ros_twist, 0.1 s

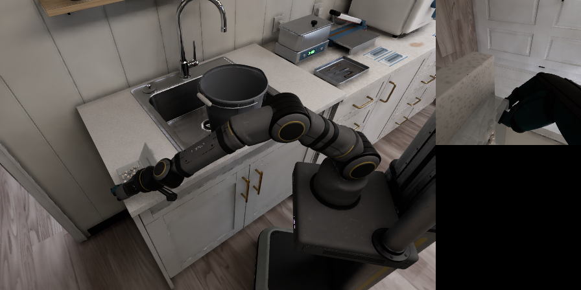R 694 127 933, 54 -53 -66, 70 71 0, 0, tips 13 35 104, 18 44 105, 1 44 104. Camera 320 512 1582, 14 -68 -72, -98 -18 -2

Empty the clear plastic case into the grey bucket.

twist: {linear: {x: -0.001, y: -0.002, z: 0.096}, angular: {x: 0.00, y: 0.00, z: 0.00}}
gripper: {position: 0.000}
thumb: {thumb_x: 0.000, thumb_y: 0.000, thumb_z: 0.000}
index: {index_x: 0.000, index_y: 0.000, index_z: 0.000}
middle: {middle_x: 0.000, middle_y: 0.000, middle_z: 0.000}
